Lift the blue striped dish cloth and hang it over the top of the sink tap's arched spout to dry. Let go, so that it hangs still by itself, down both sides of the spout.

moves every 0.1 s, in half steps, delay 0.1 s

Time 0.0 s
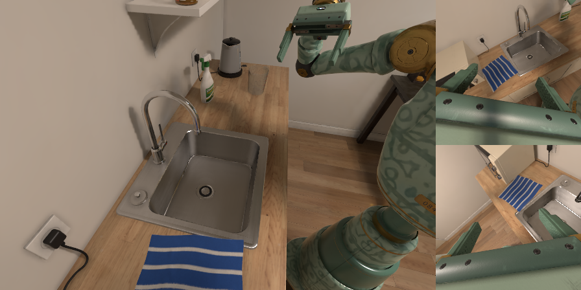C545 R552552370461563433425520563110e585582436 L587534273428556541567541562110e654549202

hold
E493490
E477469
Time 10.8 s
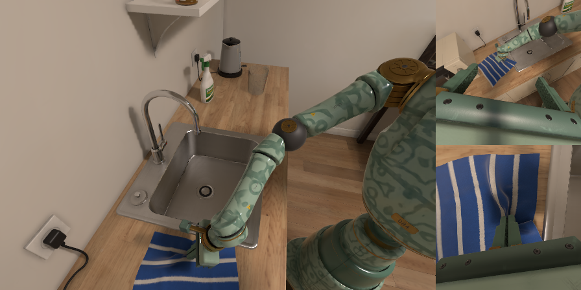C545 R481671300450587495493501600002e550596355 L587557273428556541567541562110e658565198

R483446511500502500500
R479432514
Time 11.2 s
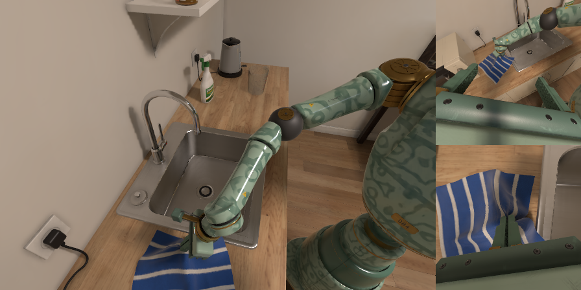C545 R477658302450586496494501600002e547590359 L587557273428556541567541562110e658565198

R469402520502510504500
R469402520502510504500
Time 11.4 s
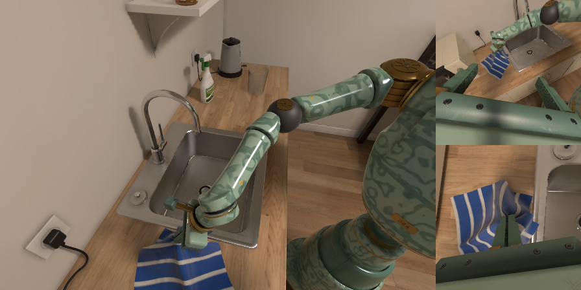C545 R473647305449586498498501600002e545584361 L587557273428556541567541562110e658565198

R468402522500512506500
R470404524500514506500
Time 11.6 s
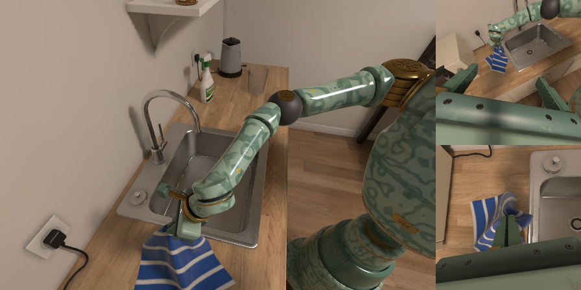C545 R470637307447585500502500600002e544579362 L587557273428556541567541562110e658565198

R472404526502514506500
R472402530502514506500
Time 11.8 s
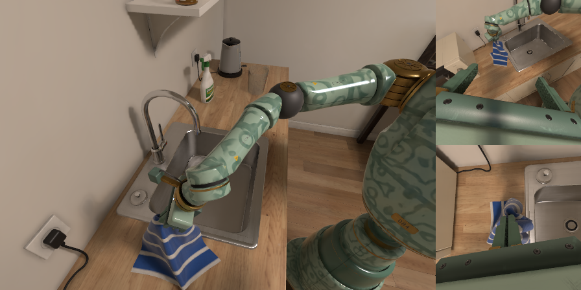C545 R466626309445584503507500600002e543573363 L587557273428556541567541562110e658565198

R474402534503516508500
R479404540503516508500
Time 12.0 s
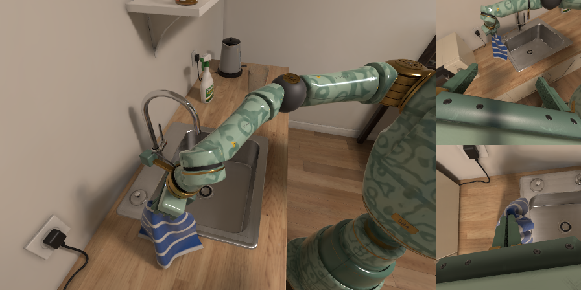C545 R463616313444582507512500599002e543568362 L587557273428556541567541562110e658565198

R481406543503516508500
R483406545502516506500
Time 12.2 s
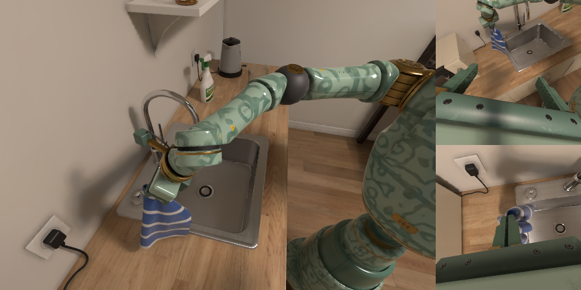C545 R461605317442580511518499598002e543563363 L587557273428556541567541562110e658565198

R485408549502516506500
R488410551503516508500
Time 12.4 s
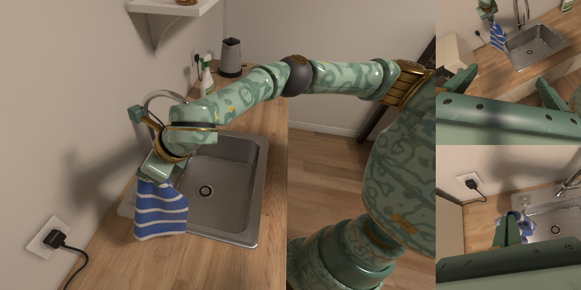C545 R459595322441579515524499597002e544557363 L587557273428556541567541562110e658565198

R490410557503516508500
R492412559503516508500
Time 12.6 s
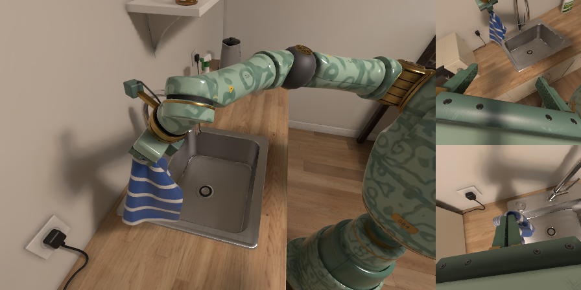C545 R457585328440577520530499595002e544553365 L587557273428556541567541562110e658565198

R494414563503516508500
R499416564502514506500
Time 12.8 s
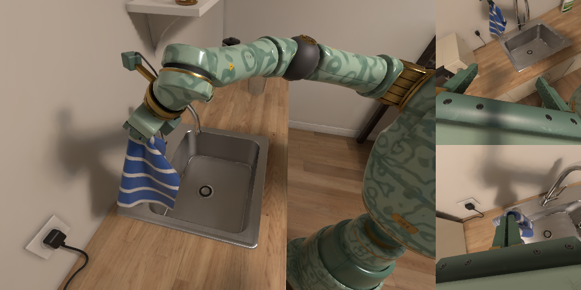C545 R456576335439575524536499593002e545548366 L587557273428556541567541562110e658565198

R501420564500512506500
R500426560500512506500
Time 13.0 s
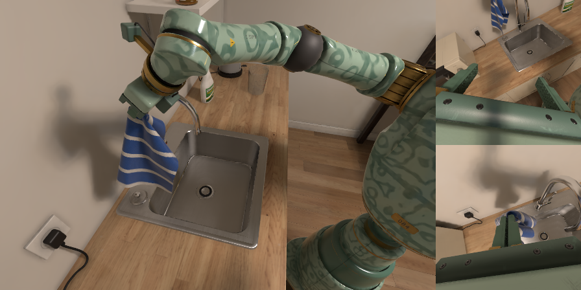C545 R456567342438574527540499592002e546544368 L587557273428556541567541562110e658565198

R500434554502510504500
R501442548502508504500
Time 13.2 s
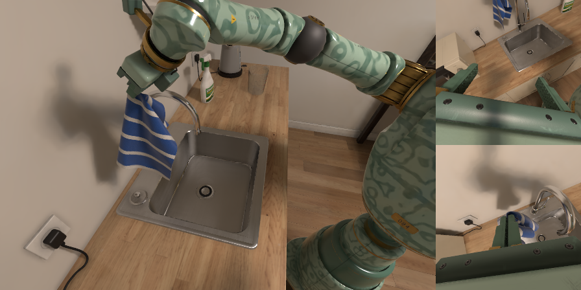C545 R456559348438573530544500590002e547540370 L587557273428556541567541562110e658565198

R503448542502506504500
R503456538500506502500
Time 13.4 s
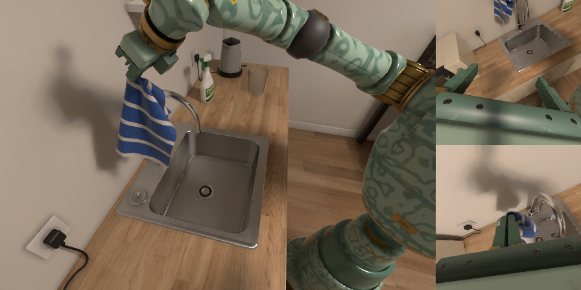C545 R456553353438572532546500589002e548537371 L587557273428556541567541562110e658565198

R500464530
R500470522500502502500
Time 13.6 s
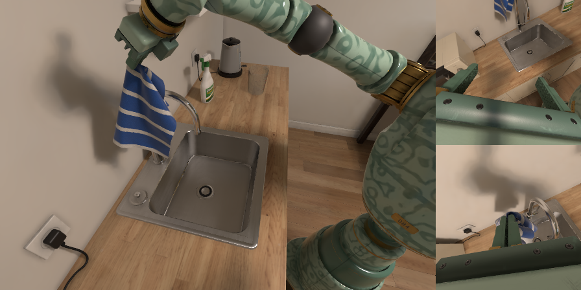C545 R456548357438571533548500588002e549535371 L587557273428556541567541562110e658565198

R501478516502502502500
R503486512
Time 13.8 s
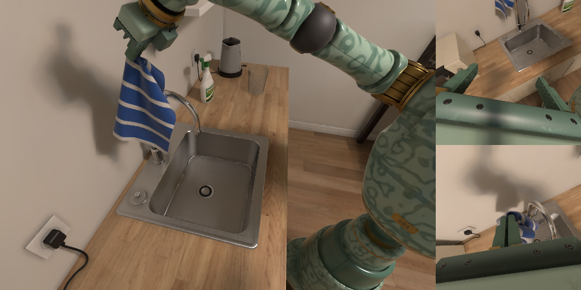C545 R456545359438571534548500588002e550534370 L587557273428556541567541562110e658565198

R502492506
hold
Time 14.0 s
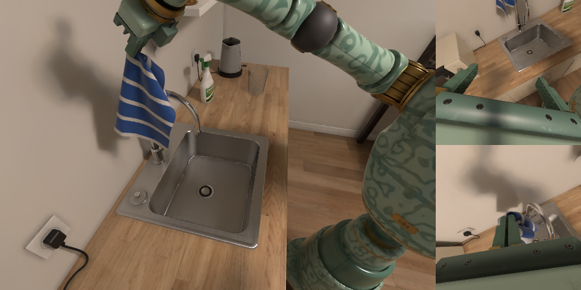C545 R456544360438571534548500587002e550534370 L587557273428556541567541562110e658565198

hold
R500500500
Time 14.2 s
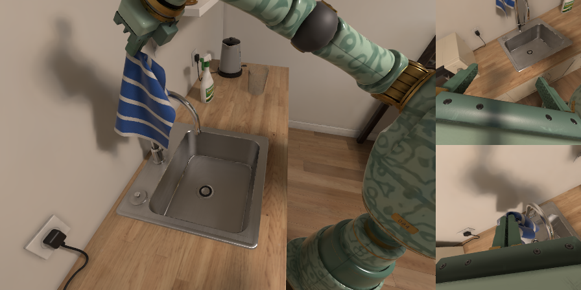C545 R456544360438571534549500587002e550533370 L587557273428556541567541562110e658565198

hold
hold
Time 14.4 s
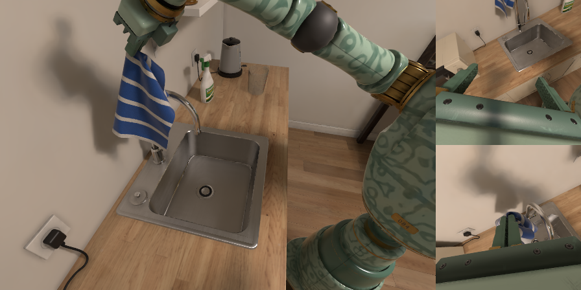C545 R456544360438571534549500587002e550533370 L587557273428556541567541562110e658565198

hold
hold
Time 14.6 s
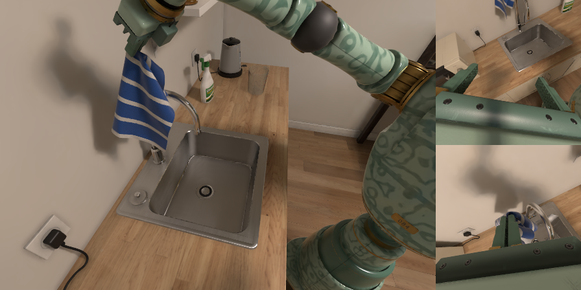C545 R456544360438571534549500587002e550534370 L587557273428556541567541562110e658565198

hold
hold
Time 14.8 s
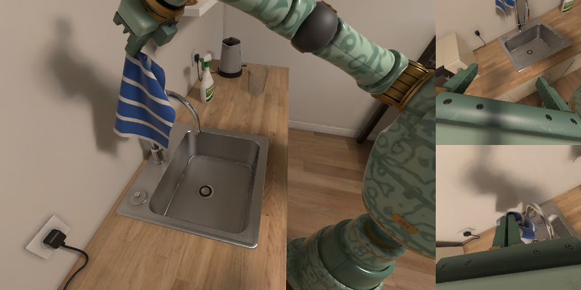C545 R456544360438571534549500587002e550534370 L587557273428556541567541562110e658565198

R505498516
R508500531
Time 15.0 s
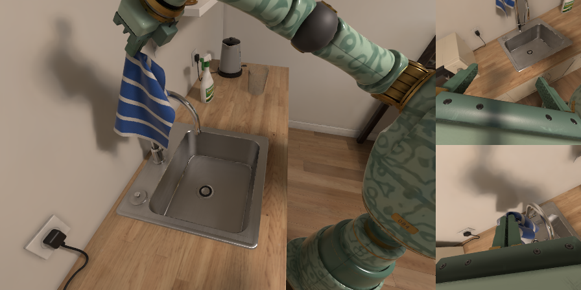C545 R456544360438571534548500587002e550534370 L587557273428556541567541562110e658565198

R511500545
R512500553
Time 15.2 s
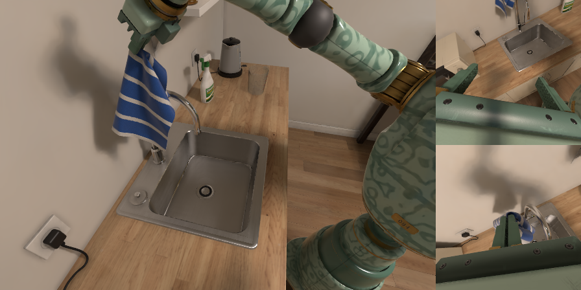C545 R457544364438570534549500587002e550533375 L587557273428556541567541562110e658565198

R514500561
R517502567e513496573
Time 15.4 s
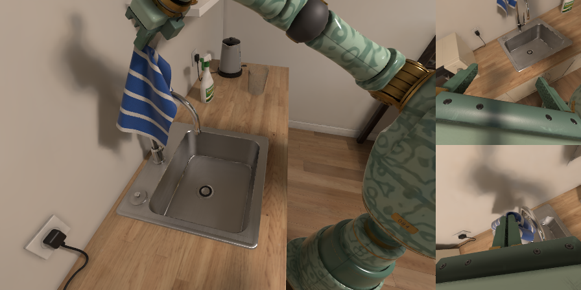C545 R458544371438570535549500587002e550533383 L587557273428556541567541562110e658565198

R517502573
R517502573
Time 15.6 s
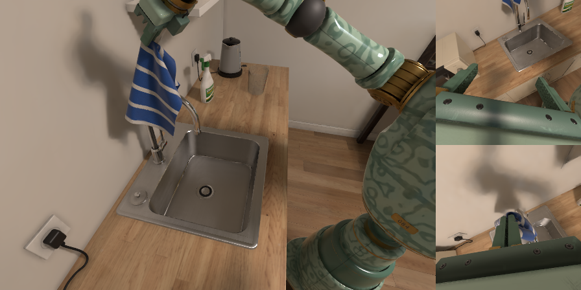C545 R460544378438570535549500587002e552533391 L587557273428556541567540562110e658565198

R517502571
R517504569
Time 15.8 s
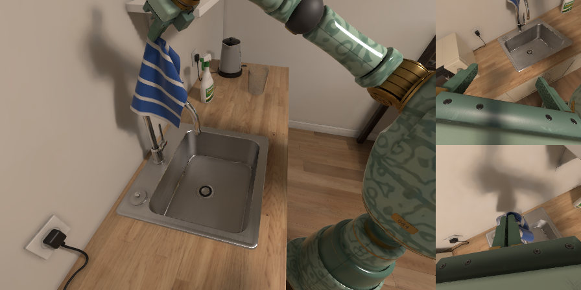C545 R461545386438570534548500588002e554533399 L587557273428556541567541562110e658565198

R517516563
R514530555
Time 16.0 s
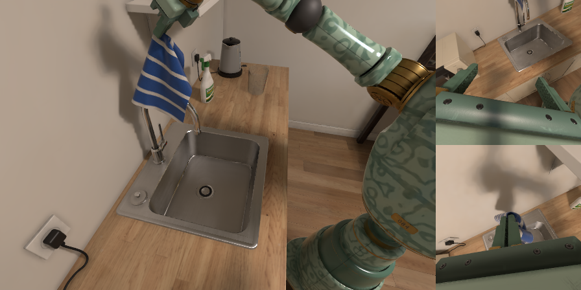C545 R463545394438570534548500587002e555535405 L587557273428556541567541562110e658565198

R509546539
R506558524500502498500
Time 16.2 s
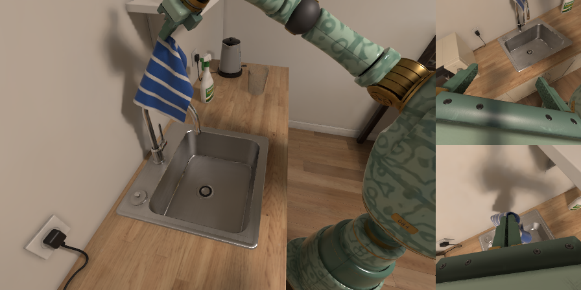C545 R465549399438570534548500587002e557537412 L587557273428556541567541562110e658565198

R503562512
R502562506
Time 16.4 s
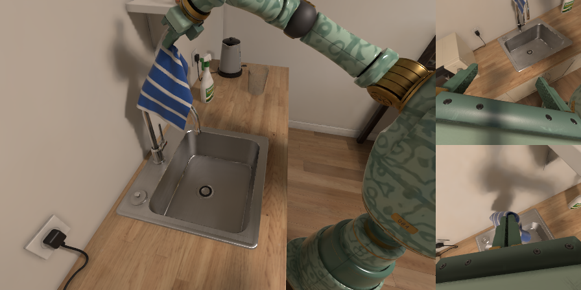C545 R465556401438571535549500587002e558541416 L587557273428556541567541562110e658565198

R505560508
R505558512500498500500
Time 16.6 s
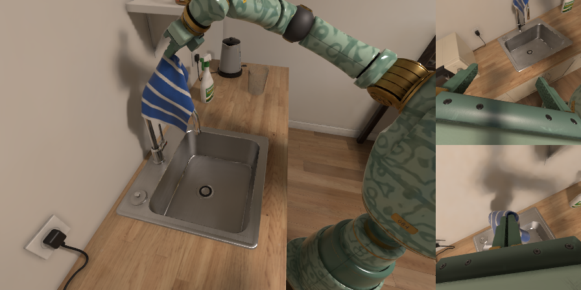C545 R465563402438571535549500587002e558545418 L587557273428556541567541562110e658565198

R505552520500496500500
R508544527498494498500
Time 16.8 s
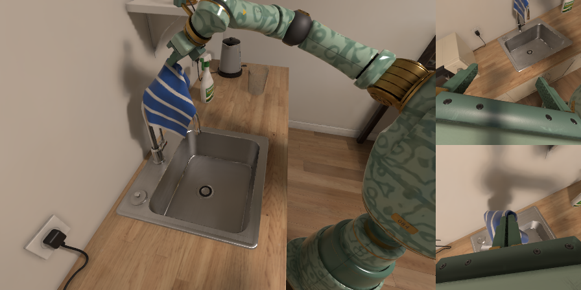C545 R466570403438570534548500588002e559548421 L587557273428556541567541562110e658565198

R508540526498488496500
R506538522498482496500
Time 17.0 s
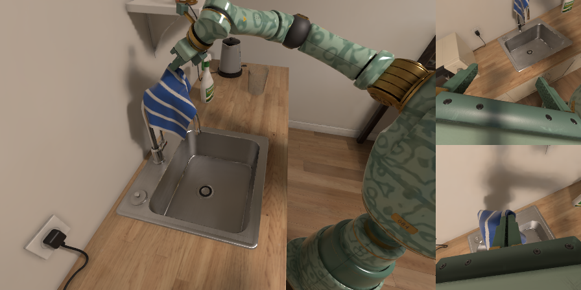C545 R466574407438571532546500589002e560551425 L587557273428556541567541562110e658565198

R505538516498478494500
R505538512498476494500
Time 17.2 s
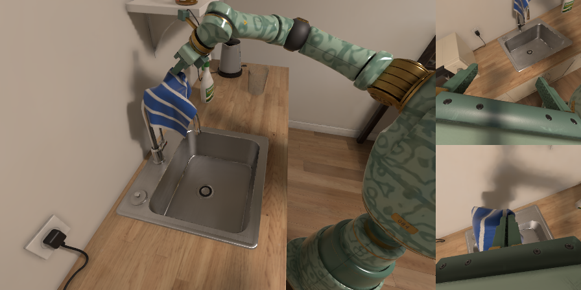C545 R467578409437572527539500592002e563555428 L587557273428556541567541562110e658565198

R503538508498476494500
R502536504498478494500
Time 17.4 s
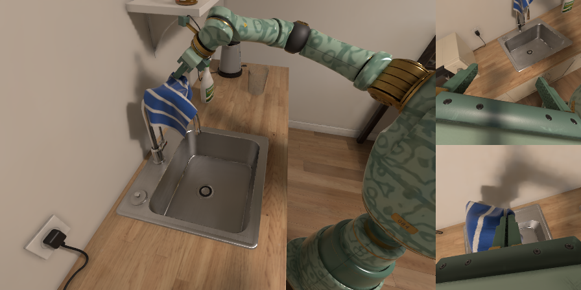C545 R467583410436574520530500595002e565558431 L587557273428556541567541562110e658565198

R500534500498482496500
R500534496500484496500
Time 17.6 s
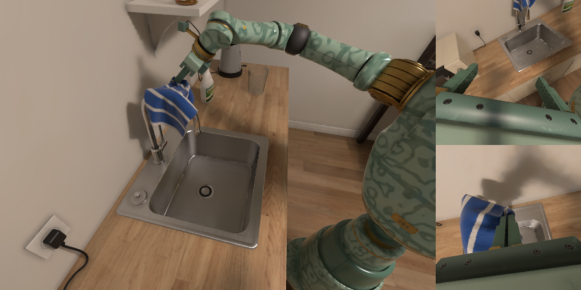C545 R467587410436576515523500597002e566560433 L587557273428556541567541562110e658565198

R500530494500490498500
R500524494498494498500
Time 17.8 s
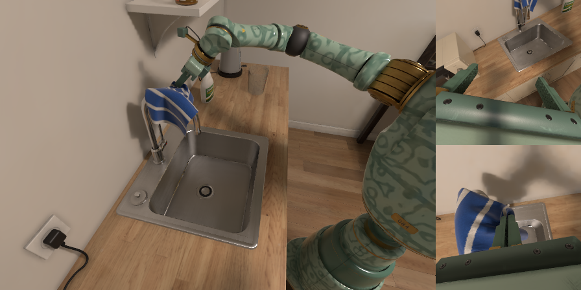C545 R467591410437576511517500598002e567561433 L587557273428556541567541562110e658565198

R502512498
R502504500500500500500
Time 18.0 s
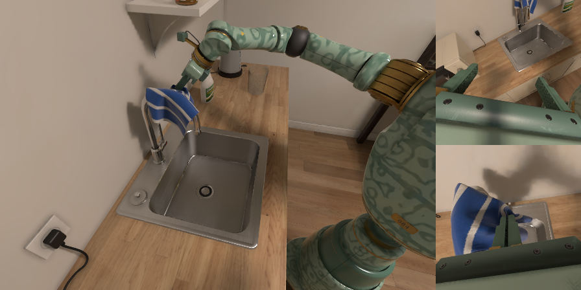C545 R467593409437577510516500599002e567562434 L587557273428556541567541562110e658565198

hold
hold
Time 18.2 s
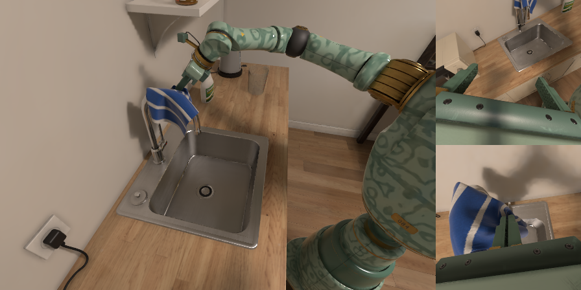C545 R467593409437577510516500599002e567562434 L587557273428556541567541562110e658565198

hold
hold
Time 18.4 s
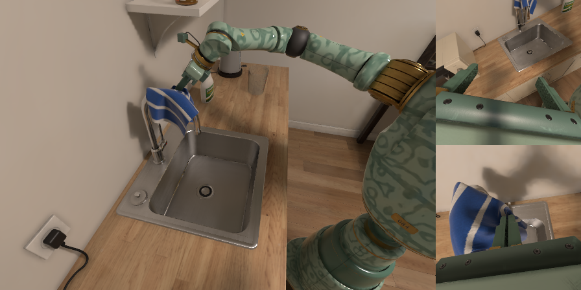C545 R467593409437577510516500599002e567562434 L587557273428556541567541562110e658565198

R500500500500500500533
R500502500500500500540
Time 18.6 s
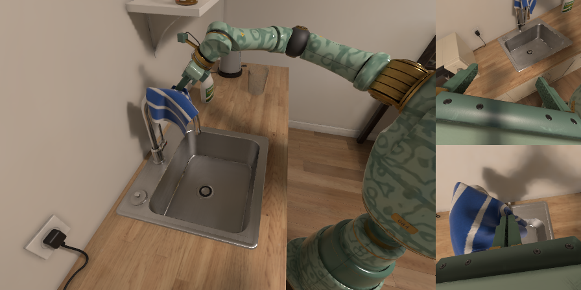C545 R467593409437577510516500599002e567562434 L587557273428556541567541562110e658565198

R502504500500500500531
R504504502500500500511
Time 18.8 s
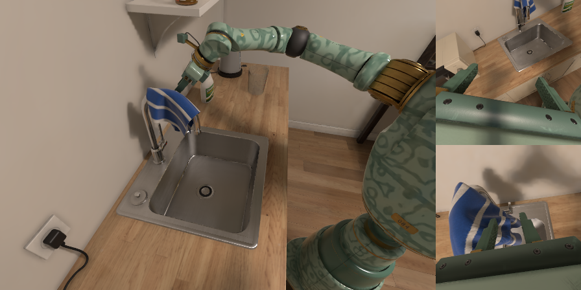C545 R467594409437577510516500599044e567562434 L587557273428556541567541562110e658565198

R514502503
R528500502500500500504
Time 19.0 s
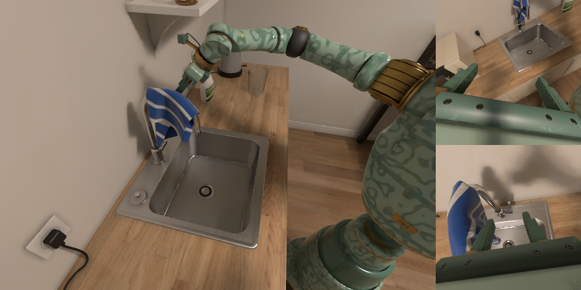C545 R468594409437577510516500599052e567562434 L587557273428556541567541562110e658565198

R548498503
R563500506500500500506
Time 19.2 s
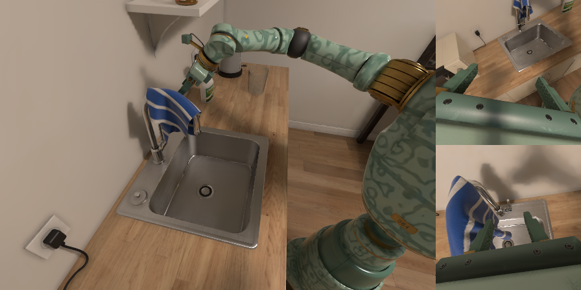C545 R471594409437577510516500599056e569563436 L587557273428556541567541562110e658565198

R571500505
R574500501500500498505
